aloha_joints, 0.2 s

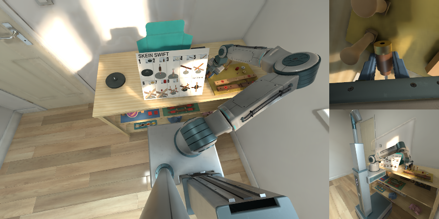R joints -108 -63 -119 98 -59 53 -114, 538 -267 26, 12 9 -99, -82 -55 -15, 29. Torso joints 498. Base. Head -7 65. Camera -17 143 686, 41 -5 -91, -12 -99 0
[-1.886, -1.099, -2.078, 1.714, -1.027, 0.921, -1.995, 0.26, 0.498, 0.000, 0.000, 0.000, -0.122, 1.140]

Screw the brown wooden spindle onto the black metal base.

[-1.877, -1.088, -2.067, 1.720, -1.019, 0.929, -1.998, 0.00, 0.498, 0.000, 0.000, 0.000, -0.122, 1.139]
